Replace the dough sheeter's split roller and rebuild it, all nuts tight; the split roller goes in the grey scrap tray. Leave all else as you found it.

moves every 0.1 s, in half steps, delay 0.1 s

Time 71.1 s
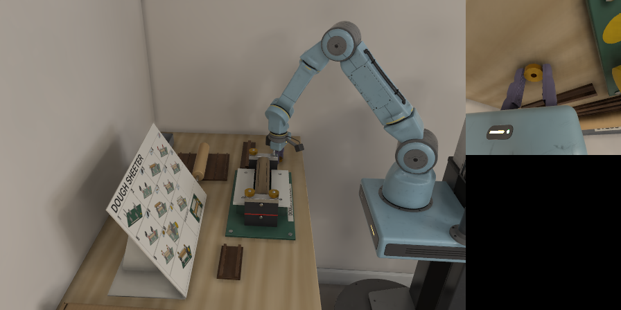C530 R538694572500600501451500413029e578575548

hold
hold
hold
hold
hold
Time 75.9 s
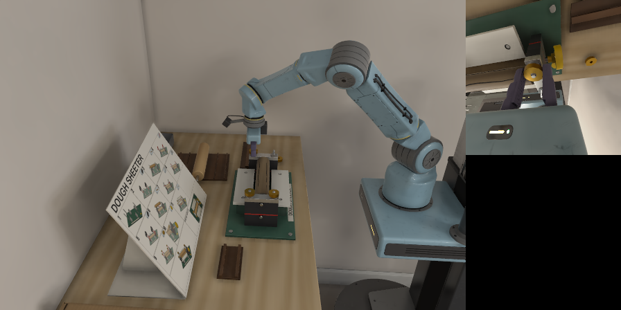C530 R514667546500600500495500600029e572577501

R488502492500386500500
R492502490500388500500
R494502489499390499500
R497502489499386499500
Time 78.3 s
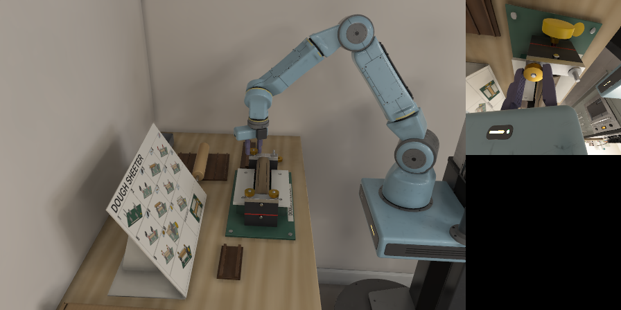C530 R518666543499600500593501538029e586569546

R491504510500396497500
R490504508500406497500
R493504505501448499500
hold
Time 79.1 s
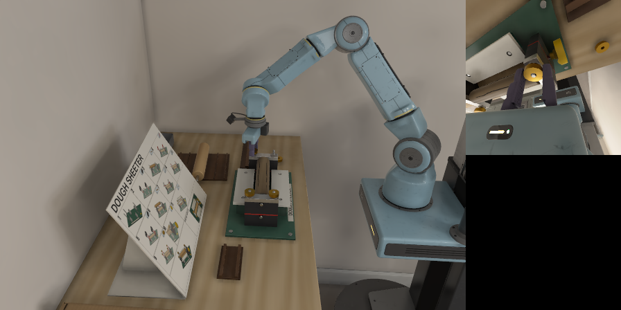C530 R515666546499600500533501595029e585572554

R505504510501508499509
R510504504501546499500
R512500492501586501500
R511498488501606501500
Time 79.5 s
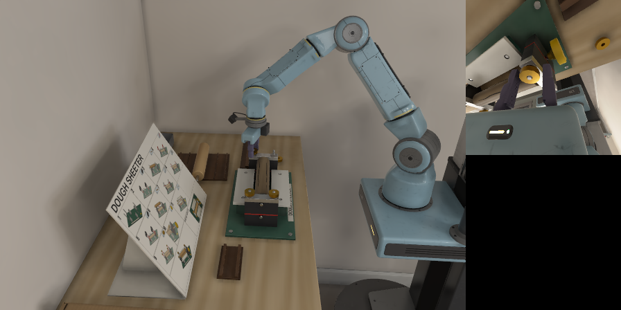C530 R517667547500600500546500589038e585571553

R511500488501610501500
R508500485501606501500
R505500483501606501500
R502498483501604501500
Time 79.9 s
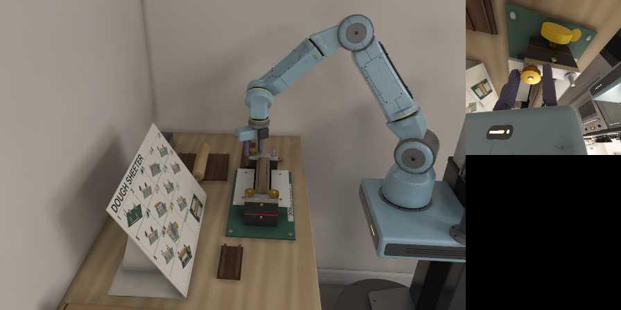C530 R519667544500600500596500527038e586568545

R498500485501608501500
R494500483500606503500
R489500485500610503500
R488498486500612500500
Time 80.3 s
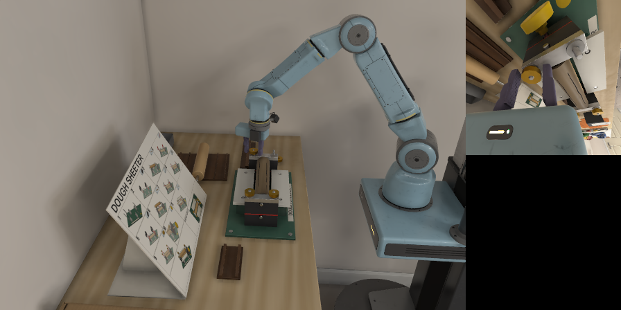C530 R518667540500600500586500449038e585567537

R484500491500612500500
R484500494500612500500
R483500498500614500500
R482500499501616501500
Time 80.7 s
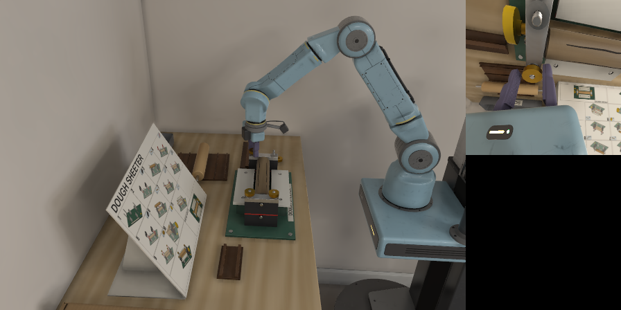C530 R515667538500600500518500402038e582568530

R482500505501618501500
R483500509500618500500
R486500512500616500500
R489500515500616500500
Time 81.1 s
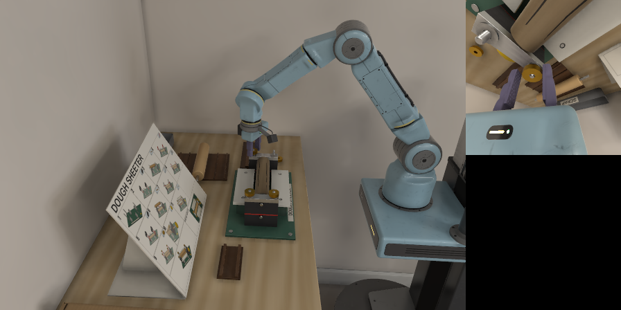C530 R511667539500600500435500424038e578570523

R494500516500616500500
R497500519500620500500
R501500517500618500500
R505500518501616501500
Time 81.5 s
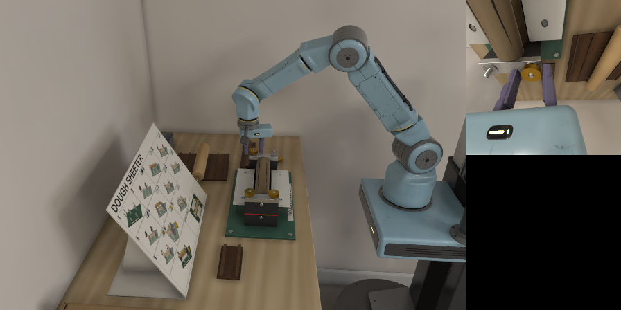C530 R510667543500600500400500504038e575572516

R509500517500616500500
R513502512500620500500
R515500511500618500500
R517500508500618500500
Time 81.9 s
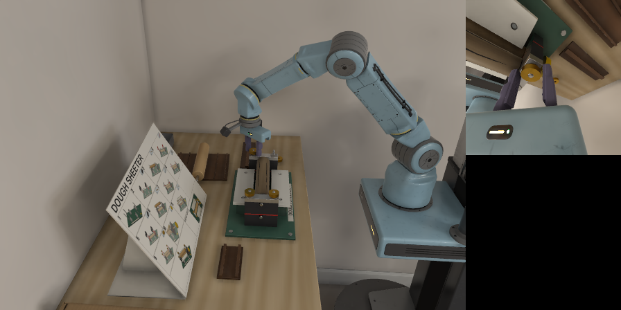C530 R512667546500600500441500580038e573575509

R519500503500616500500
R517500496500606500481
R508500494500568500500
R500502492500516500500
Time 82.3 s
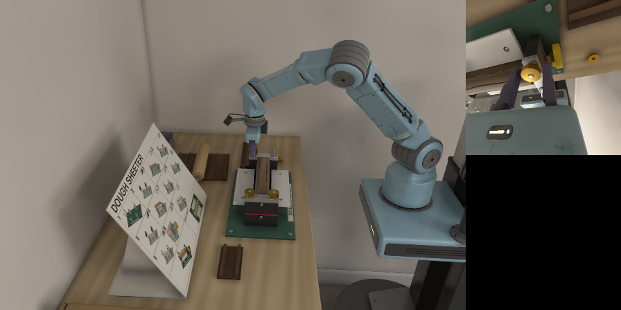C530 R515667547500600500523500597037e571578499

R494500497501452501500
R487500499500404500500
R486500498500384500500
R487500496500380500500
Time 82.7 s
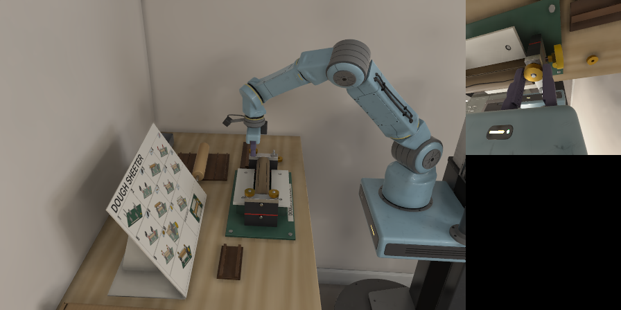C530 R514667546500600500498500600029e572577502

R488500492500380500500
R492500490500382500500
R494502489500382500500
R498502487500380500500
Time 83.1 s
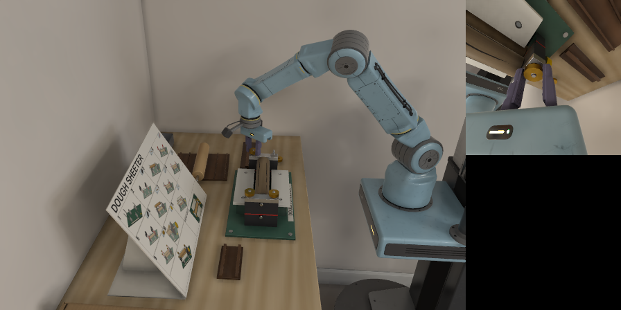C530 R511667545500600500420500560029e574573511

R501502487500382500500
R504502487500384500500
R507502490500382500500
R509502490500382500500
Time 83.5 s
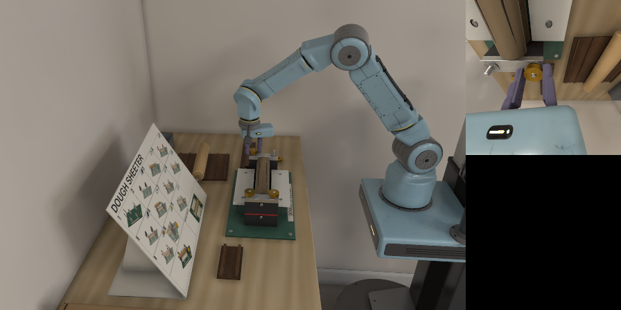C530 R511666541500600500403500475029e577571518

R511502494500380497500
R514502497500382497500
R514502499500384500500
R514502502500382500500
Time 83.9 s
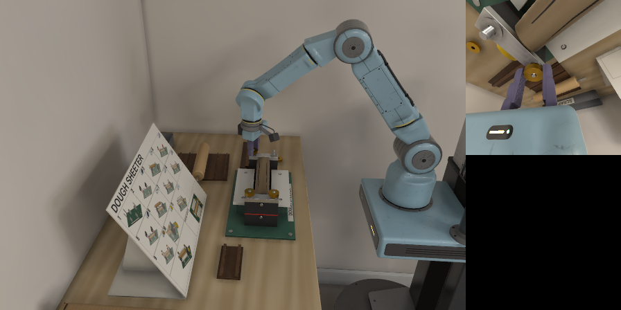C530 R513666539500600500459500409029e580569525

R514502505501388499500
R513502509501388499500
R512502511500388497500
R509502514500388497500
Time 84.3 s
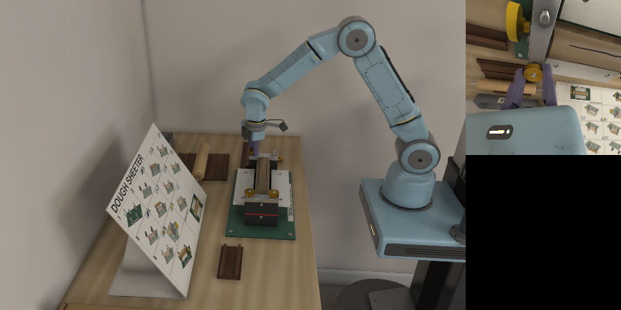C530 R516666539500600500545500411029e583567532

R508504515499388499500
R505504515499394499500
R502504515499394499500
R499504516500394497500
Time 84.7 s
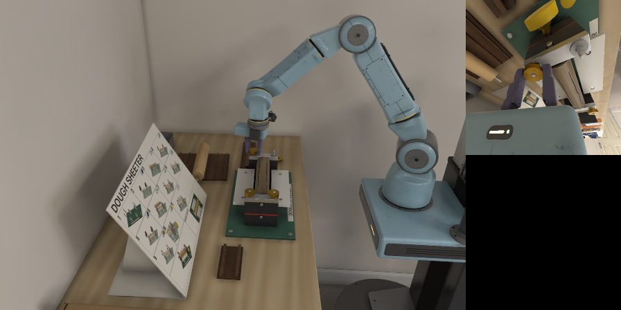C530 R518666541500600500597501474029e585567540

R496504516500394497500
R495504514500394497500
R492504512500396497500
R491504510500394497500
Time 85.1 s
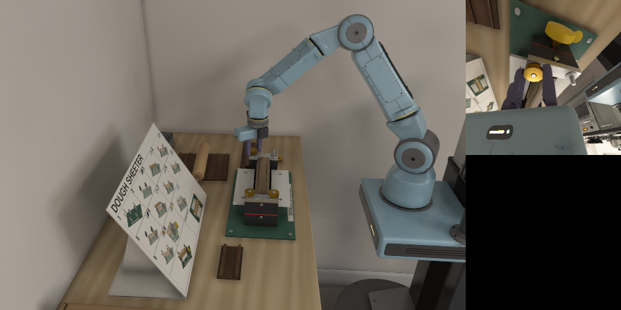C530 R517666544499600500585501552029e586569548

R490504508501400496500
R493504505501438496500
R499504501500480497500
hold
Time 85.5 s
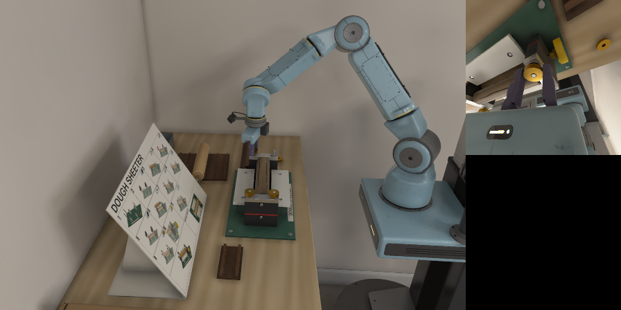C530 R515666546500600500535500594029e585572554

hold
R503504506501502499510
R505504510501508499509
R510504507500546500500
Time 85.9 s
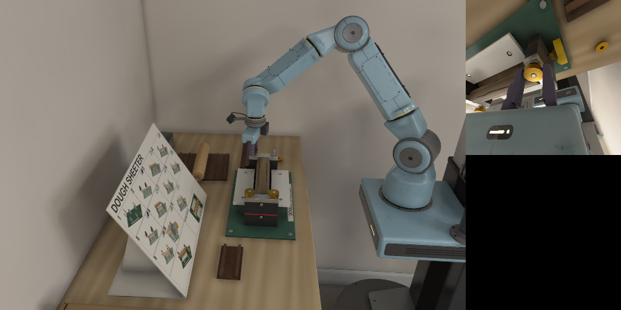C530 R515666546500600500533500594029e585572554

R513502495500586500500
R512500487501604501500
R511500485501610501500
R508498485501608501500
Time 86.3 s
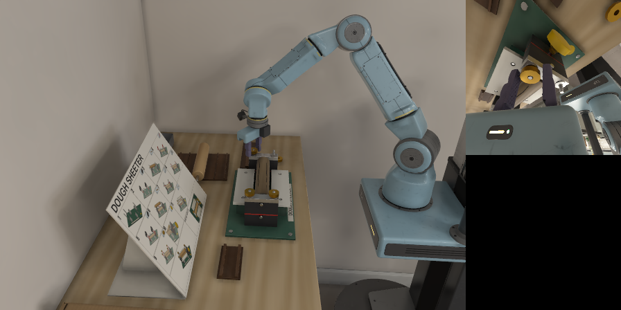C530 R518667545500600500577500564038e586570549

R504500484501606501500
R502500483501608501500
R499500483501606501500
R495500485500606503500
